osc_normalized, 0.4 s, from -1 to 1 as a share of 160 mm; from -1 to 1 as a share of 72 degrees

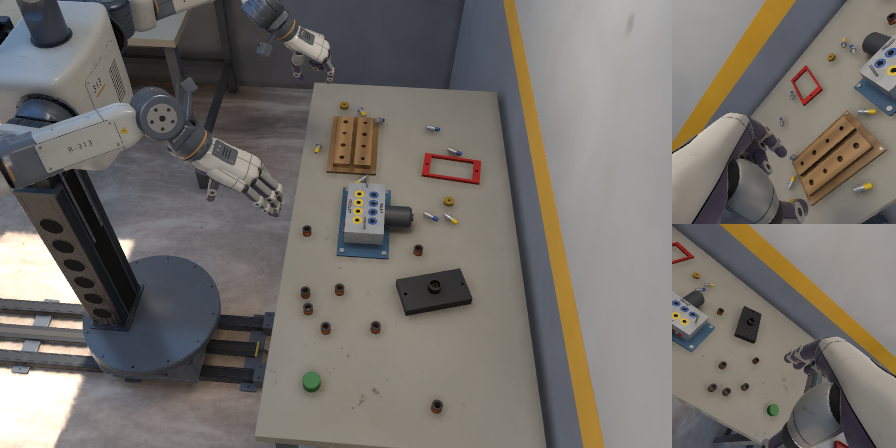R 488 -320 371, 0 0 -100, 100 0 0, 96, tips 15 -12 123, 21 106 124, 4 106 125, -13 107 122, -28 104 102. L 554 196 245, 2 19 -98, -100 6 -1, 33, tips 15 -13 124, 16 -79 125, 6 -44 74, -10 -40 67, -21 -39 59. Base. Camera 704 -996 1144, -5 63 -77, 100 8 0

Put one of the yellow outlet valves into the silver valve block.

[0.000, 0.000, 0.000, 0.000, 0.000, 0.000, -1.00, 0.000, 0.000, 0.000, 0.000, 0.000, 0.000, 0.000, 0.000, 0.000, 0.000, 0.000, 0.000, 0.000, 0.000, 0.000, -0.020, -0.004, -0.605, 0.146, -0.016, -0.044, 0.75, 0.000, -0.068, 0.000, 0.000, 0.046, -0.001, 0.000, 0.000, 0.000, 0.000, 0.000, 0.000, 0.000, 0.000, 0.000, 0.000, 0.000, 0.000]
